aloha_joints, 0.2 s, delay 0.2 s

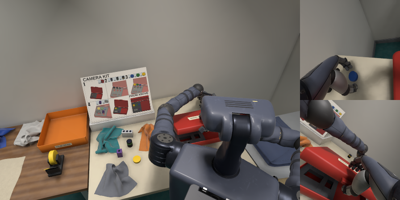R joints 82 9 -91 114 -152 68 -106, 446 167 154, 25 23 -94, 70 63 34, 60, tips 15 9 124, 21 84 125, 4 84 125, -13 85 121, -27 87 109. L joints 69 27 -67 47 56 -51 18, 758 265 21, -1 0 -100, -100 5 1, 50, tips 15 -14 124, 24 -79 126, 6 -79 125, -10 -40 66, -21 -39 59. Torso joints 645. Base. Camera -319 5 977, 64 43 -64, 51 -86 -7
[1.199, 0.471, -1.162, 0.828, 0.982, -0.899, 0.316, 0.52, 0.015, -0.014, 0.124, 0.024, -0.079, 0.126, 0.006, -0.079, 0.125, -0.010, -0.040, 0.066, -0.021, -0.039, 0.059, 1.434, 0.165, -1.594, 1.998, -2.649, 1.187, -1.850, 0.62, 0.015, 0.009, 0.124, 0.021, 0.084, 0.125, 0.004, 0.084, 0.125, -0.013, 0.085, 0.121, -0.027, 0.087, 0.109, 0.645, 0.000, 0.000, 0.000]

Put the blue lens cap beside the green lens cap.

[1.190, 0.464, -1.160, 0.813, 0.981, -0.885, 0.310, 0.52, 0.015, -0.014, 0.124, 0.024, -0.079, 0.126, 0.006, -0.079, 0.125, -0.010, -0.040, 0.066, -0.021, -0.039, 0.059, 1.435, 0.164, -1.594, 1.995, -2.647, 1.185, -1.851, 0.60, 0.014, 0.012, 0.124, 0.021, 0.084, 0.125, 0.004, 0.085, 0.125, -0.013, 0.085, 0.121, -0.027, 0.087, 0.109, 0.645, 0.000, 0.000, 0.000]
